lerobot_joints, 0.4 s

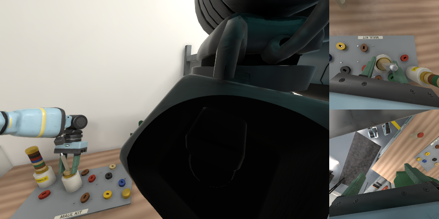R joints 145 8 -68 102 -55 107 -75, 299 13 373, 0 0 -100, 0 100 0, 110. L joints -17 118 14 78 127 -94 14, 379 553 111, -47 -17 -87, -33 95 0, 45. Torso joints 415. Base. Camera 197 34 522, 88 34 -34, 36 -93 0
{"right_j1.pos": 144.5, "right_j2.pos": 8.5, "right_j3.pos": -67.9, "right_j4.pos": 102.3, "right_j5.pos": -55.2, "right_j6.pos": 106.6, "right_j7.pos": -75.3, "right_grip.pos": 100, "left_j1.pos": -17.1, "left_j2.pos": 118.3, "left_j3.pos": 14.3, "left_j4.pos": 78.4, "left_j5.pos": 126.7, "left_j6.pos": -94.0, "left_j7.pos": 13.7, "left_grip.pos": 41, "t1.pos": 414.6, "forward.pos": 0.0, "left.pos": 0.0, "turn_left.pos": 0.0}

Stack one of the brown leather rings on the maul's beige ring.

{"right_j1.pos": 144.5, "right_j2.pos": 8.5, "right_j3.pos": -67.8, "right_j4.pos": 102.3, "right_j5.pos": -55.1, "right_j6.pos": 106.6, "right_j7.pos": -75.3, "right_grip.pos": 100, "left_j1.pos": -20.6, "left_j2.pos": 122.9, "left_j3.pos": 17.6, "left_j4.pos": 75.6, "left_j5.pos": 125.1, "left_j6.pos": -95.8, "left_j7.pos": 4.2, "left_grip.pos": 41, "t1.pos": 414.6, "forward.pos": 0.0, "left.pos": 0.0, "turn_left.pos": 0.0}
